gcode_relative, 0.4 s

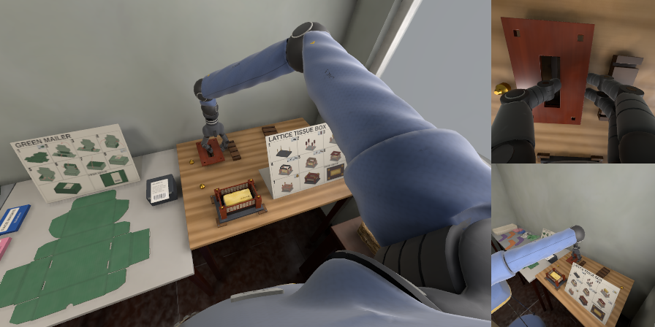R 904 -124 866, 1 0 -100, 2 -100 0, 41, tips 0 -32 176, 15 31 178, -15 31 178. Base. Head -19 48. Camera 134 -31 1587, 63 -22 -75, -33 -94 0

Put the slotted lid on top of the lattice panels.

G91 G1 X-14.7 Y0.7 Z43.7 A0.1 B0.5 C-3.8 S26.1
